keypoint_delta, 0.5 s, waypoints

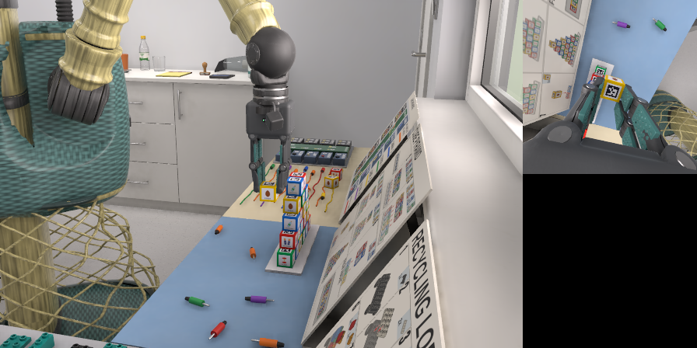R 17 295 920, 0 100 -1, -98 1 22, 29. Base. Camera 1168, 0 29 96, 100 0 0

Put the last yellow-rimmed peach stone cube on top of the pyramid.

R551449576490501502509500500 B500500500
